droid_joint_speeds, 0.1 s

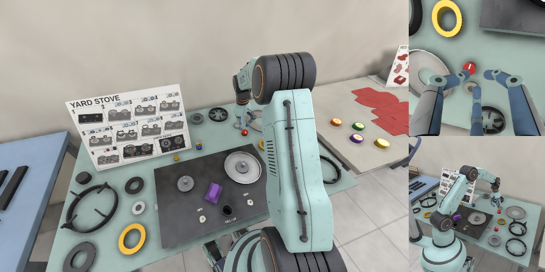R joints 26 37 81 -7 57 -78, 467 -286 90, -14 -13 -98, 54 82 -19, 31, tips 0 -23 147, 20 12 147, -20 12 146. Torso joints 220. Base. Head -28 49. Camera 44 174 684, 58 -30 -76, -46 -89 0

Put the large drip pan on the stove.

[0.20, 0.55, -0.98, 0.13, 0.31, -0.75, 0.79, 0.000, 0.000, 0.000, 0.000, 0.000, 0.000, 0.000, 0.000, 0.000, 0.000, 0.000, 0.000, 0.00, 0.00, 0.00]
